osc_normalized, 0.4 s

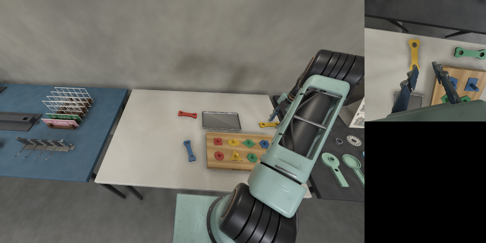R 543 -351 91, -2 0 -100, -92 -39 2, 46. Base. Camera -5 140 751, 61 4 -79, 7 -100 0

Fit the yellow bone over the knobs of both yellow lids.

[0.240, -0.075, -0.141, -0.011, -0.013, -0.400, 0.33, 0.000, 0.000, 0.000]
